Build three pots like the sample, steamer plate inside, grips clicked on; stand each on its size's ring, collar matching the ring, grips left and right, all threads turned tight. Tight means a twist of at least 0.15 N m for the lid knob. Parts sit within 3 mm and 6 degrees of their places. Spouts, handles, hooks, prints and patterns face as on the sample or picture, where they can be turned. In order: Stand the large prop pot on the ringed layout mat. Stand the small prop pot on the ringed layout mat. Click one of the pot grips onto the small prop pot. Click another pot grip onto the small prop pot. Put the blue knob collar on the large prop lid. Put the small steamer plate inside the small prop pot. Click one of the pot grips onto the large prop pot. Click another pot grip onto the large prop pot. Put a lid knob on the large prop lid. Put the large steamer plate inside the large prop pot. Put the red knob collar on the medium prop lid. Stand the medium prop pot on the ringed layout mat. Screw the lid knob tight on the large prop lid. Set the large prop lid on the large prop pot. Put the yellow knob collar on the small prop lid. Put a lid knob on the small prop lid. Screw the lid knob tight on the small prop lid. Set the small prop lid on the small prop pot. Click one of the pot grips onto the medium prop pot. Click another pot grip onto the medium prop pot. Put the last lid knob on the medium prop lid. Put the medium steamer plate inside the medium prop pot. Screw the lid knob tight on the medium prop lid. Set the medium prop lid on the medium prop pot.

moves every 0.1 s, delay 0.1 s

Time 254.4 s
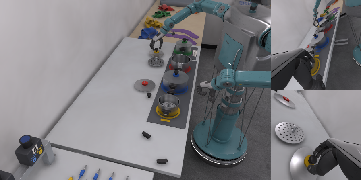C537 R541721692500600500405500468038t515520624i521574625m504573625e625640718 L590695494500600500556500417029t516483607i516423607m506456574e669635456

hold
hold
R500500500500492500500t500503500i500497500m500497500
R500500500500484500500t500504500i500496500m500496500
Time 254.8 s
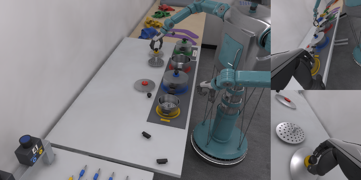C537 R541721692500600500405500467038t515520624i521574625m504573625e625640718 L590695494500600500556500417029t516483607i516423607m506456574e669635456

R499500500500477500500i500496500m500496500
R500501500500472500500t500503500i500496500m500496500
R500500499500469500500t500503500i500496500m500496500e488512493
R500499499500471500500i500496500m500496500
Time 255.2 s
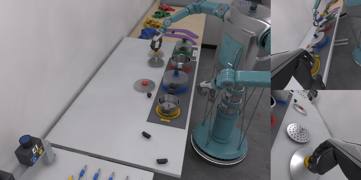C537 R541721692500600500420500441029t516524624i521569625m504568625e623643717 L590695494500600500556500417029t516483607i516423607m506456574e669635456

R499499500500477501500t499503500i500496500m500496500
R500501500500485500500t499503500i500496500m500496500
R500500500500493500500t500498500i500501500m500495500
R500501500500497500500t500506499i500497499m500499499
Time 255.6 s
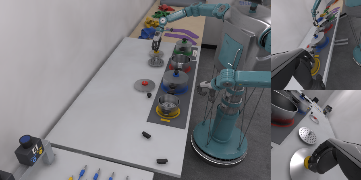C537 R541721692500600500444500417024t515526624i521565625m504564625e618647714 L590695494500600500556500417029t516483607i516423607m506456574e669636456

Rt501516496i500491497m500497498
Rt502524493i500486496m500495497
R500500500501502500500t501521494
R500501500t501521493i499486495m500493497
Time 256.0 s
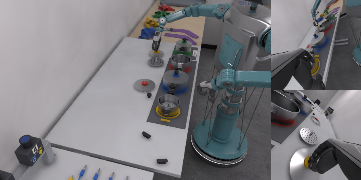C537 R541721692500600500446499416021t516528624i521564625m504563625e618648713 L590695494500600500556500417029t516483607i516423607m506456574e669636456

R500503501500501500500t502522493i498485495
R500504500500510500500
R500503501500526499500t502523492i499485495
R501504501500536499500t503525492i500484495m501492498
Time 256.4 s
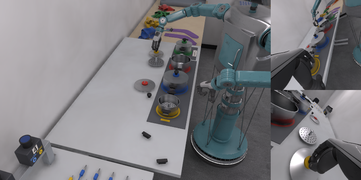C537 R541721691499600500440500420021t515528624i521564625m504563624e619647714 L590695493500600500556500417029t516483607i516423607m506456574e669636456

R501504501500534500500
R502503500500529500500m500492497
R502504500500526500500
R501504500500525500500
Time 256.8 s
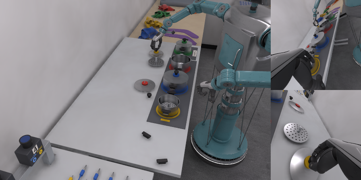C537 R541721692500600501410500455020t515528624i522564625m504564625e624640717 L590695493500600500556500417029t516483607i516423607m506456574e669636456

R502504500500526499500
R502504500500528499500
R501504500500530500500
R501504500500533500500
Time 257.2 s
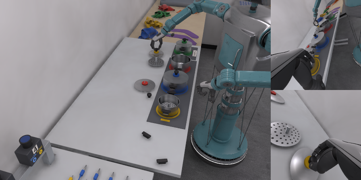C537 R541721692500600500400500491020t515529624i522564625m504563625e625639718 L590695494500600500556500417029t516483607i516423607m506456574e669636456

R501504500500541500500
R500504500500549500500
R500503500500552500500
R501503500500553500500t505524492i498483494e473529478
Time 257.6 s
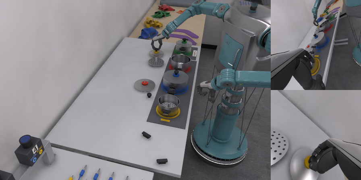C537 R541721692500600500412500547020t514528624i522564625m504563625e621645715 L590695493500600500556500417029t516483607i516423607m506456574e669636456

R501503499500553500500
R501503499500552499500
R501503499500552499500
R500503499500553499500
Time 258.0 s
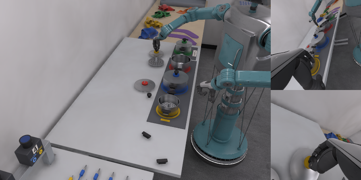C537 R541721692499600500468500595020t515528624i522564625m504563625e610656706 L590695494500600500556500417029t516483607i516423607m506456574e669635456

R500503499500553500500
R501503498500544500500e476509468
R501503498501525499500
hold
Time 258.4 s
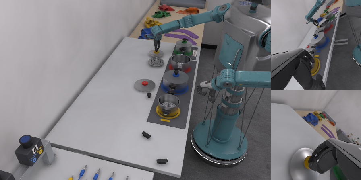C537 R541721692499600500538501593020t516528624i522564625m504563625e599663692 L590695494500600500556500417029t516483607i516423607m506456574e669635456

hold
hold
R500503499499498500500t502515496i499489497m501495499
R500503499499496500500t500503500i500498500m500499500
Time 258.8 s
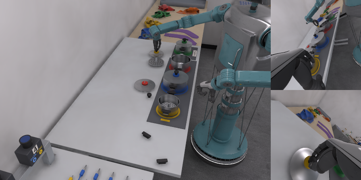C537 R541721692500600501544500590020t516528624i522564625m504563625e598663690 L590695494500600500556500417029t516483607i516423607m506456574e669635456

R500502499t500499500i500501500m500501500
R500502499500498500500t500499500i500501500m500501500
R500501499500494500500t500498500i500502500m500502500
R500500499500486500500t500498500i500502500m500503500
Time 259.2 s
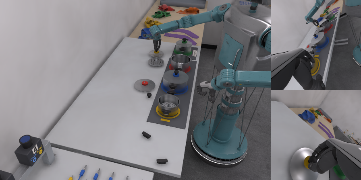C537 R541721691500600500540500592024t516526624i522566626m504564625e599663691 L590695494500600500556500417029t516483607i516423607m506456574e669635456

R500499500500471500500t499493500i500507500m500509500
R500500500500458500500t499495500i499506500
R501500500500451500500m500505500
R501500500500449500500
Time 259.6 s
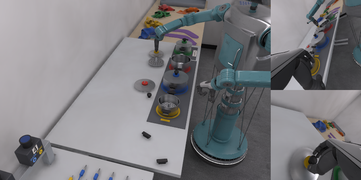C537 R541721691500600500494500600037t515521625i522573626m504573625e604661698 L590695494500600500556500417029t516483607i516423607m506456574e669635456

R500500500500449500500
R500500500500450500500
R500500500499450499500
R500500500499449500500
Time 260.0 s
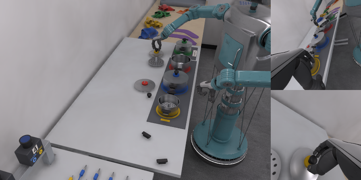C537 R541721691500600501428499570038t515520625i521573626m504573625e616652711 L590695494500600500556500417029t516483607i516423607m506456574e669635456

R500499501499450500500
R500500501499452500500
R499500501499460500500
R498499502499469501500
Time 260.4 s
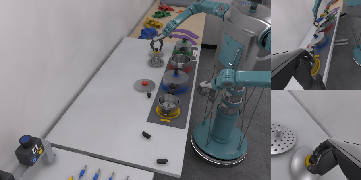C537 R542722691501600501400501506038t515520625i521573626m504573625e624641717 L590695494500600500556500417029t516483607i516423607m506456574e669635456

R498499501499474500500
R499499501500476500500
R499500500500484501500
hold
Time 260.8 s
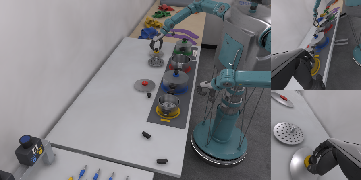C537 R541721691500600500405500470038t515520625i521573626m504573625e625639718 L590695494500600500556500417029t516483607i516423607m506456574e669635456

hold
hold
R501500500500492499500t500506500i500493500m500495500
R501500500500484499500
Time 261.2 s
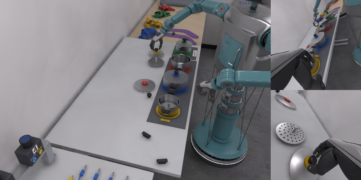C537 R541721691500600500406500466037t515521625i521573626m504573625e625640718 L590695494500600500556500417029t516483607i516423607m506456574e669635456

R500500501500477500500t500506500i500493500m500495500
R500500500501472500500t500505500i500493500m500495500
R499500500500470500500t500502500i500498499m500495500
R499500499499472501500t499500500i500499499m500495500e487512492
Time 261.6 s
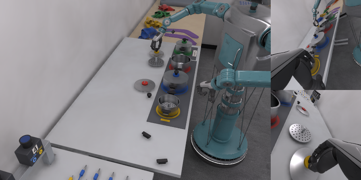C537 R541721692500600501423501436025t515526625i521566626m504566625e623642717 L590695494500600500556500417029t516483607i516423607m506456574e669635456

R500500499500477501500m500495500
R500500500500484500500t500503499i500498500m501500500
R500500500500492500500t501514496i499492498m501498498
R500500500500497500500t502521494i499488496m501496497
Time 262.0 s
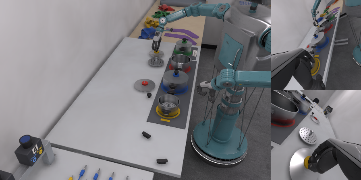C537 R541721691500600500444500417024t515526625i521565626m504564626e618647714 L590695494500600500556500417029t516483607i516423607m506456574e669635456

Rt501520494i499487496m500494497
hold
R500500500501502500500t502520494m500494498
R500501500i499487496
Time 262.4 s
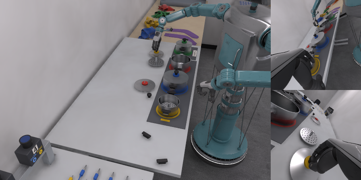C537 R541721691500600500445500416021t515528624i521565625m504564625e617647713 L590695494500600500556500417029t516483607i516423607m506456574e669635456

R500502501t503521494i499486496m500493498
R500503500500509500500
R500503501500524500500t503522493i500485495
R501504501500535499500t503526491i500483494m501492497
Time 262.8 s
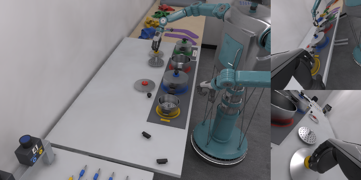C537 R541721691500600500437500422021t515528624i521565625m503563625e618646714 L590695493500600500556500417029t516483607i516423607m506456574e669635456

R501503501500534500500
R501503500500529500500
R501503500500526500500
R502503500500526500500
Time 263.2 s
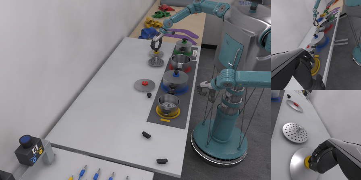C537 R541721691500600501409500458020t514528624i522564625m504563625e623640717 L590695493500600500556500417029t516483607i516423607m506456574e669635456

R502503500500527500500
R502503500500528499500
R501503500500529500500t506525491
R500503499500532500500
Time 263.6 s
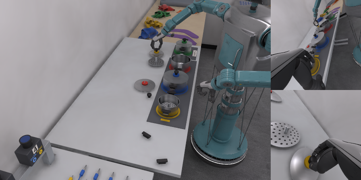C537 R541721691500600500400500496020t514528624i522564625m504563625e625639718 L590695494500600500556500417029t516483607i516423607m506456574e669635456

R500503499500540500500
R500503499500548500500
R500503500500552500500
R500503500500553500500e475528480
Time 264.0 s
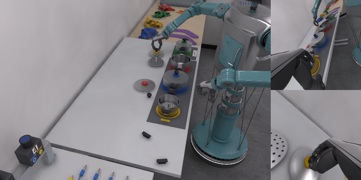C537 R541721691500600500415500553020t515528624i522564625m504563625e621644716 L590695494500600500556500417029t516483607i516423607m506456574e669635456

R500503499500553500500
R500503499501553500500
R500503499500552500500
R500503499500552500500
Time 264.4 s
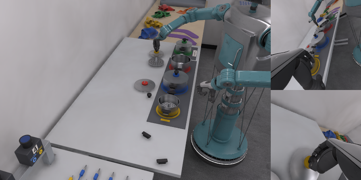C537 R541721691499600500475500597020t515528624i522564625m504563625e610656706 L590695494500600500556500417029t516483607i516423607m506456574e669635456

R500503499500552499500e471515464
R500502499500546499500
R500502499501528499500
hold
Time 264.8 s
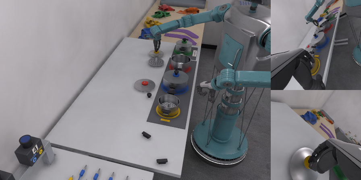C537 R541721691500600500541500591020t515528624i522564625m504563625e599662692 L590695494500600500556500417029t516483607i516423607m506456574e669636456

Rt506525491i498483494
hold
R501503500500499500500t503517495i498489496m500495498
R500503500500498500500t500504499i500497499m500499499
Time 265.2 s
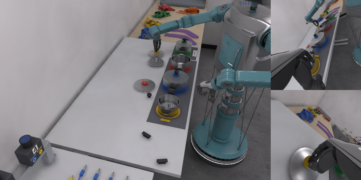C537 R541721691500600501545499590020t517528624i522564625m504563625e597663690 L590695494500600500556500417029t516483607i516423607m506456574e669636456

R500502500500497500500t499499500i501500500m500501500
Rt499499500i501501500m500502500
R500501500499497500500t499499500i500501500m500502500
R500500499500492500500t499498500i500502500m500503500
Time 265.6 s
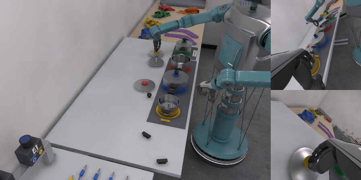C537 R541722691500600500542500591024t516526624i523566625m504564625e598663691 L590695494500600500556500417029t516483607i516423607m506456574e669636456

R500499500500483500500t499494500i500506500m500508500
R500499500500466500500t499494500i499507500m500508500
R500499501500451500500i499504500
R501500500500444500500t500499500
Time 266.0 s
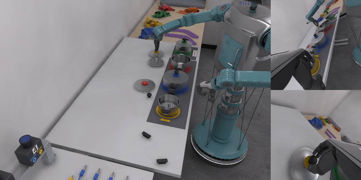C537 R541721691500600500507500600037t515521624i522573625m504572625e602661696 L590695494500600500556500417029t516483607i516423607m506456574e669636456

R501500500500444500500
R500500500499444500500
R500500500499444500500
R500500500499444500500i499500500
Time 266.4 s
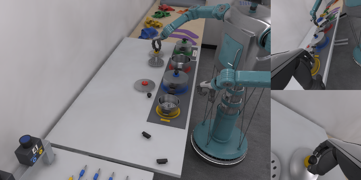C537 R541721691500600500431500573038t515520624i522573625m504574625e615652711 L590695494500600500556500417029t516483607i516423607m506456574e669636456

R500499500500446500500
R500499501500455500500
R499500501499464500500
R499500501499468500500
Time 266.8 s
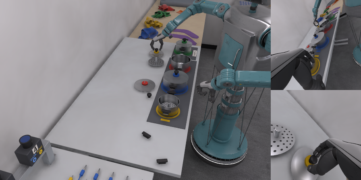C537 R542721691501600501400500510038t515520624i521573625m504574625e624641717 L590695494500600500556500417029t516483607i516423607m506456574e669636456

R499499501499470500500
R499500502500472500500
R499500501500474500500
R499500500500474500500
